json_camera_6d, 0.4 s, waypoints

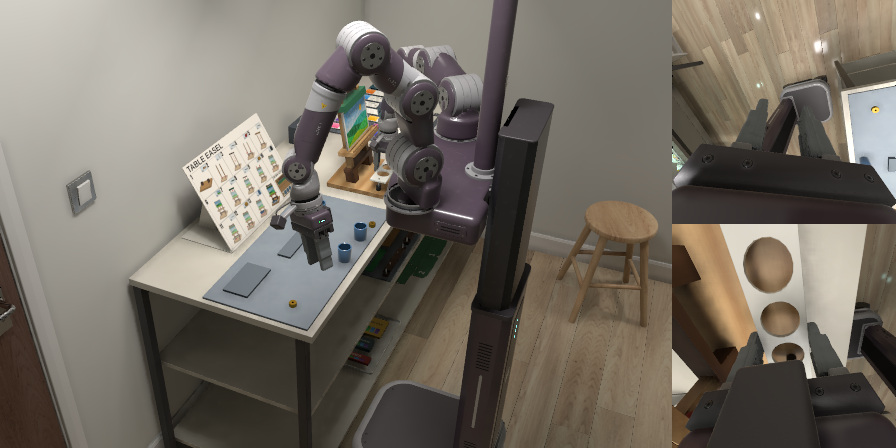R 175 -192 2524, -1 83 55, 92 23 -33, 57. L -36 80 1588, 19 90 38, -57 -21 79, 40. Base. Camera 2112, 0 -83 -56
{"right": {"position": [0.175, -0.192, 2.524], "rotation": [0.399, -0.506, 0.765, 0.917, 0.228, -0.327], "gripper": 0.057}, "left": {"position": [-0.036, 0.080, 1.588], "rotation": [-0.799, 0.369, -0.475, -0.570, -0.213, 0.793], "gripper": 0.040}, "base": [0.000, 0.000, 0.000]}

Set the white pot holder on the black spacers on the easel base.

{"right": {"position": [0.175, -0.185, 2.529], "rotation": [0.399, -0.507, 0.764, 0.917, 0.228, -0.327], "gripper": 0.047}, "left": {"position": [-0.035, 0.080, 1.588], "rotation": [-0.799, 0.369, -0.475, -0.570, -0.213, 0.793], "gripper": 0.040}, "base": [0.000, 0.000, 0.000]}
